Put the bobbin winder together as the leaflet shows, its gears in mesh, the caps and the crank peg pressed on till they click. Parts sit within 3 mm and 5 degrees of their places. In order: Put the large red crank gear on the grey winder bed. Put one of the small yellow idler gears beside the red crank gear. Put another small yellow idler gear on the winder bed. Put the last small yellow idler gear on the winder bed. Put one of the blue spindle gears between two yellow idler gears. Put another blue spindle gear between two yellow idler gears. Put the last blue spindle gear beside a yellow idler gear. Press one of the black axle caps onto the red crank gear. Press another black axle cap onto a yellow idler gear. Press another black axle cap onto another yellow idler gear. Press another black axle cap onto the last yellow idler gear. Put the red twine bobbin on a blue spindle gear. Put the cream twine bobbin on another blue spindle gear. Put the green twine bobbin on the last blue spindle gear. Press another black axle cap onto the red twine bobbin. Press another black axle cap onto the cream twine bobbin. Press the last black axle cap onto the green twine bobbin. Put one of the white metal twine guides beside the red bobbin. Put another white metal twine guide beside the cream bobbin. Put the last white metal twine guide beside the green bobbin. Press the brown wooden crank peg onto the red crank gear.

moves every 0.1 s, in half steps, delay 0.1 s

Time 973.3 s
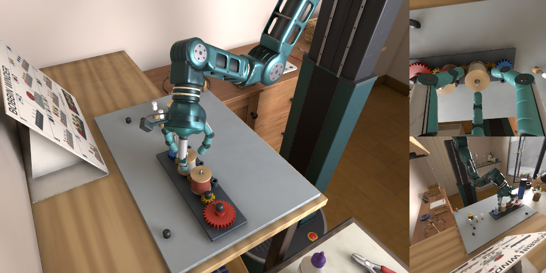C541 R490631386499600501510500600061t500461652i533519653m466519652e540601438

R482458587
R480486607
R479508614501502498500
R479516614501504498500
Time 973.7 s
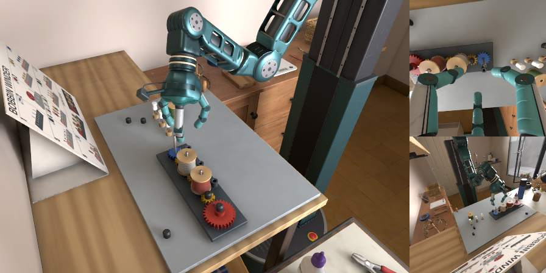C541 R486624405499600500510500600061t500461652i534520653m466519652e539602447

R477518613501504498500
R478522611501504498500
R478526611500506500500
R481528610500506500500
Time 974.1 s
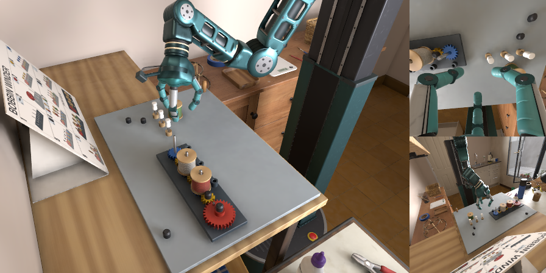C541 R481628429500600500513500599061t500461652i534520653m466519652e540604457

R482530602503506499500
R483530591503506499500
R485526566
R491522533500502500500
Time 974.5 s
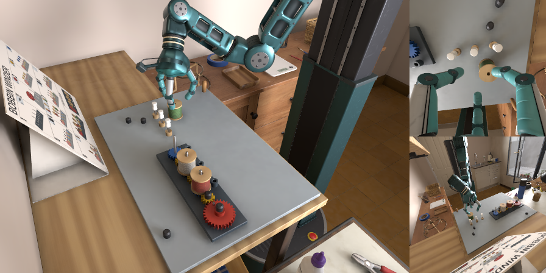C541 R478635449500600500517500598061t500461652i534520653m466519652e540604464

R497516512
hold
hold
hold
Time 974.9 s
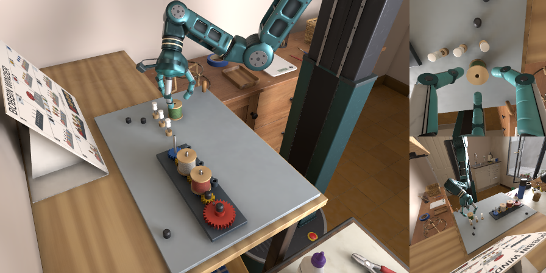C541 R477637452500600499518501598061t500461652i534520653m466519652e541604465

hold
hold
R500526500
R501548498502500501500
R501542498
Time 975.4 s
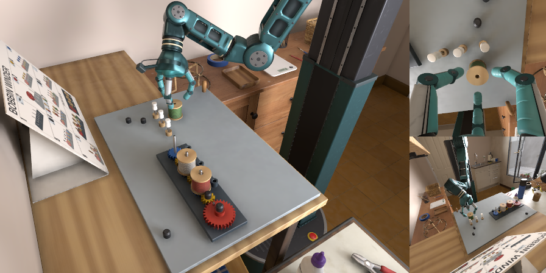C541 R477641452500600500518500598061t500461652i534520653m466519652e542605464

R500520500
hold
R500502500
hold
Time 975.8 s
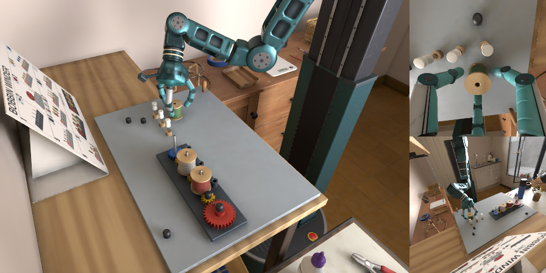C541 R477645452500600500518500598061t500461652i534520653m466519652e543605464

hold
Rt500505500i495497500m504497500
Rt500510500i490494500m509495500
Rt500505500i496498500m504498500
Rt500503500i495497499m505497499
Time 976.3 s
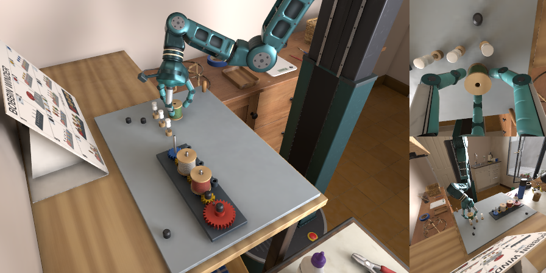C541 R477645452500600500518500598047t500469652i527516653m472516652e543605464

Rt500501500i498499500m501499500
Rt500504500i496498500m504498500
Rt500501500i499499500m501500500
Rt500504499i494497498m505497499
Rt500507498i490495496m509495497
Rt500508497i489494496m510494496
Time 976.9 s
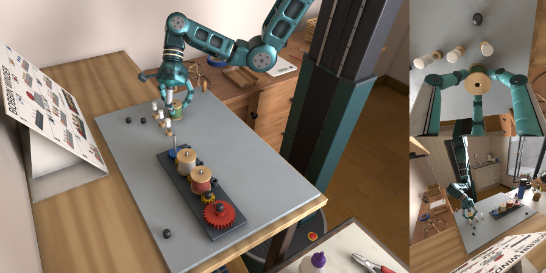C541 R477645452500600500518500598040t500471652i524514652m475514652e543605464

R501486494
R501460483
R501442463t500506498
R505436441
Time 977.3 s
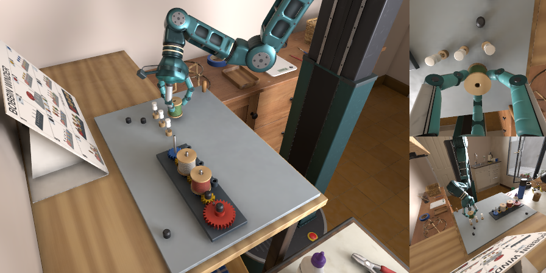C541 R477638448500600500518500598039t500472651i524514652m476514652e542605463

R507438422500498500500
R508442411
R507452407
R506460404
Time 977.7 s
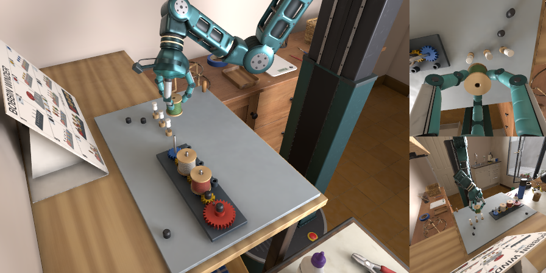C541 R479626430499600501517499599039t500472651i524514652m476514652e538603456

R507468402498500499500
R508472400
R508476405498502499500
R506482415
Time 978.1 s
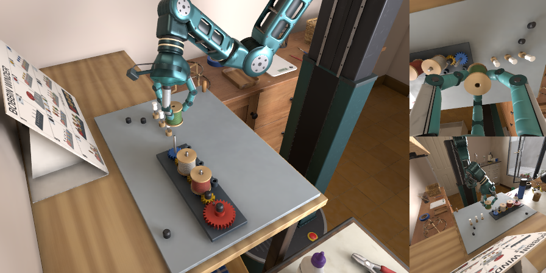C541 R480620409500600500517500598039t500472651i524514652m476514652e534600446

R504494438500502500500
R504506467
R501510487
hold
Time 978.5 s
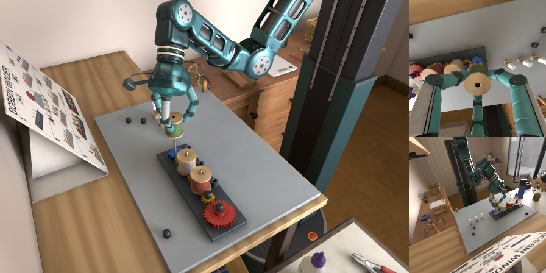C541 R481620400500600501518499598039t500472651i524514652m476514652e534598442

hold
hold
hold
hold
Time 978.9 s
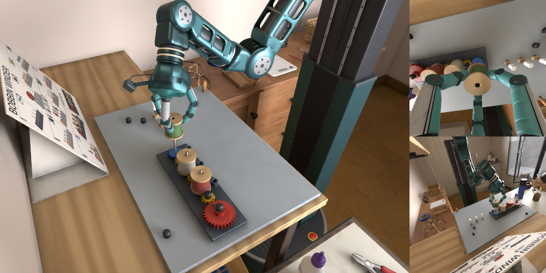C541 R481621401500600500518500598039t500472651i524514652m476514652e534598442

R500504500
R502510501502500501500
R502514501
R501518498
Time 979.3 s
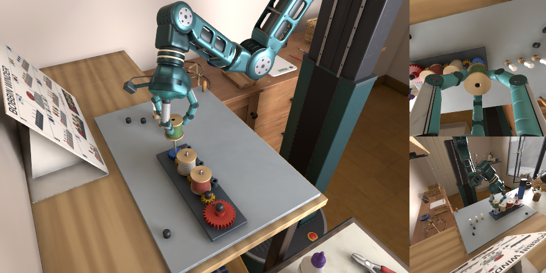C541 R481622401500600501518499598039t500472651i524514652m476514652e535599442

R501534498
R500552500
R500560500
R500558500
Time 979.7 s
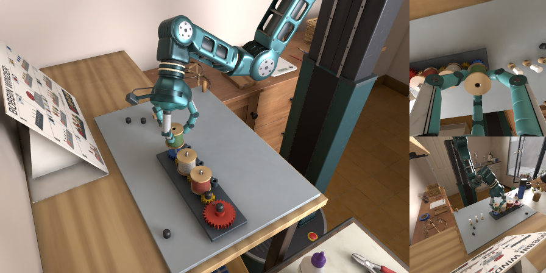C541 R481632400500600501518499598039t500472651i524514652m476514652e538601444

R500540500500500500500
R500520500
R500506500
hold
